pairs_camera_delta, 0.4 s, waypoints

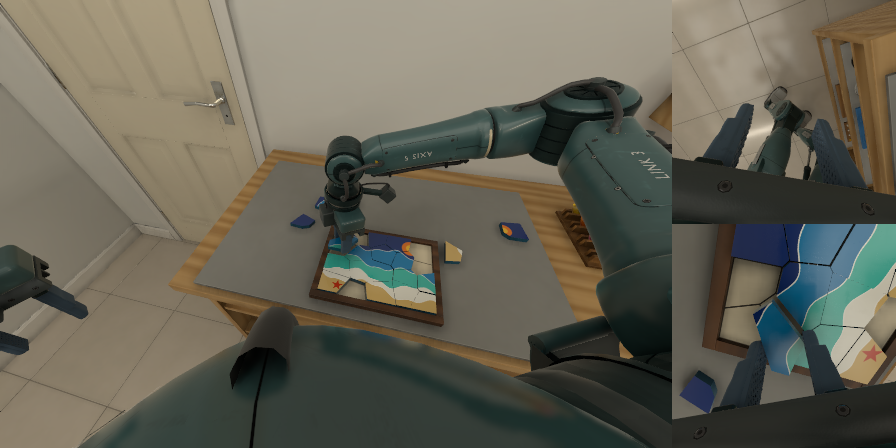R 14 37 530, 0 67 74, 32 70 -63, 35. L -400 142 323, 0 67 74, 71 -52 47, 56. Base. Head -13 48. Camera 483, 0 -67 -74

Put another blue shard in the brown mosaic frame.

R: position x=+2 y=+3 z=+3 rotation rx=+0.0 ry=-0.2 rz=-0.2 grip=-9 | L: position x=+0 y=+1 z=+0 | base forward=+0 left=+0 turn_left=+0.0 | head pan=+0.2 tilt=+0.0
